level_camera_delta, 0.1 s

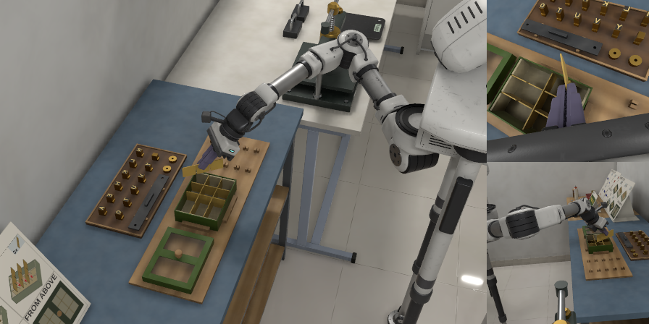R -113 1204 1235, -61 77 -20, -32 -1 95, 1. Camera 1314, 0 70 72, 100 0 0

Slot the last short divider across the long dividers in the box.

R498500455499533500499
